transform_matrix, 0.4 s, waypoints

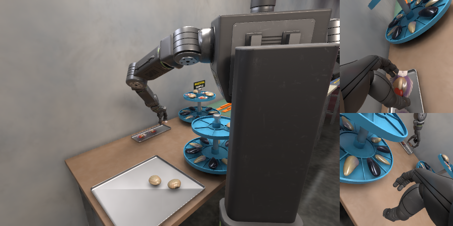R 352 -118 132, 0 0 -100, 43 90 0, 49, tips 13 9 104, 20 70 105, 5 70 105, -8 34 55, -18 33 50. L 575 376 72, 2 0 -100, -95 32 -2, 54, tips 12 -6 105, 20 -72 105, 5 -72 105, -8 -34 51, -18 -33 47. Base. Camera -565 217 566, 93 9 -35, 8 -100 -5
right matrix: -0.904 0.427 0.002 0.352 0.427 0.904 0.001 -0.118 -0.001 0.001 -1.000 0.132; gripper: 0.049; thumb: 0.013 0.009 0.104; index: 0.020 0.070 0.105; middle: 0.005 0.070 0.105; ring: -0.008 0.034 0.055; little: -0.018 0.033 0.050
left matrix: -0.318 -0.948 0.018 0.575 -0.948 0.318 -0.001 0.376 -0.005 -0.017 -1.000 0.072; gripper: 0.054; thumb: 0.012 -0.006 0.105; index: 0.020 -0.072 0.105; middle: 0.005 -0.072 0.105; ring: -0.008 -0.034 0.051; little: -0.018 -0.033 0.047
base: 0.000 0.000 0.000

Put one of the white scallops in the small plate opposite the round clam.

right matrix: -0.904 0.427 0.003 0.352 0.427 0.904 0.002 -0.118 -0.002 0.003 -1.000 0.132
left matrix: -0.826 -0.564 0.008 0.497 -0.564 0.826 -0.012 0.318 0.000 -0.015 -1.000 0.146; gripper: 0.039; thumb: 0.012 -0.009 0.105; index: 0.019 -0.070 0.105; ring: -0.008 -0.035 0.051; little: -0.017 -0.034 0.047
